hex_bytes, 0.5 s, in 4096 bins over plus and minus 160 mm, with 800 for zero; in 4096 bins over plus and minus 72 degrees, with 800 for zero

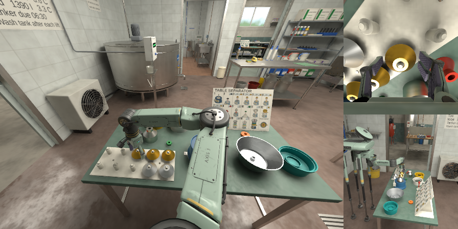R -195 561 411, 0 100 0, -73 0 69, 86. Base. Camera 587, 0 58 81, 100 0 0

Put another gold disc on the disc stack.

8028018078008008006AB800800800
